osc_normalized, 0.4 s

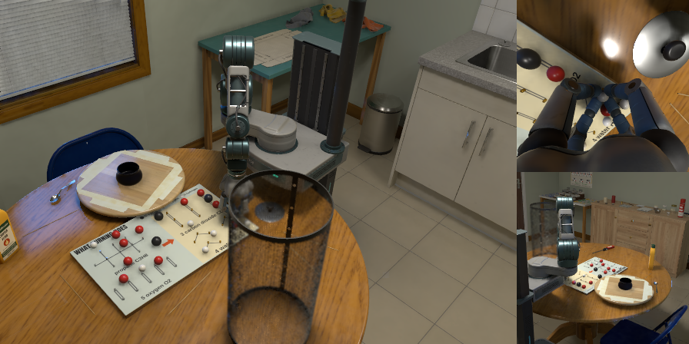R 313 46 46, 0 0 -100, 23 97 0, 14, tips 0 -16 156, 16 0 156, 0 16 156, -16 0 156. Base. Camera 1195 874 1135, -61 -51 -60, -67 74 5

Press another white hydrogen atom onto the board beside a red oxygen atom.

[0.002, 0.002, -0.117, 0.000, 0.000, 0.000, 1.00, 0.000, 0.016, -0.019, -0.016, 0.000, -0.035, 0.000, -0.016, -0.032, 0.017, 0.000, -0.032, 0.000, 0.000, 0.000]
